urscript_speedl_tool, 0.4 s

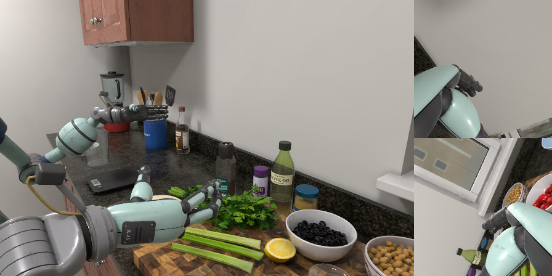R -45 194 422, 21 -6 97, 96 20 -20, 96, tips 15 -12 123, 24 105 125, 6 106 125, -10 40 67. L -200 192 1037, 70 -17 -69, -71 -12 -69, 96, tips 15 12 123, 21 -106 124, 4 -106 125, -13 -107 122. Camera 486, 0 28 96, 100 1 0

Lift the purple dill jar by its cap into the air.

speedl(in_tool([-0.009, 0.034, 0.163, 0.23, -0.64, -0.56]), a=5) # right
rq_move(61) # right
set_thumb([0.001, 0.033, 0.003]) # right
set_index([-0.001, -0.036, 0.001]) # right
set_middle([0.000, -0.036, 0.000]) # right
set_ring([0.000, 0.002, -0.002]) # right
speedl(in_tool([0.000, 0.000, 0.000, 0.00, 0.00, 0.00]), a=5) # left
rq_move(0) # left
set_thumb([0.000, 0.000, 0.000]) # left
set_index([0.000, 0.000, 0.000]) # left
set_middle([0.000, 0.000, 0.000]) # left
set_ring([0.000, 0.000, 0.000]) # left
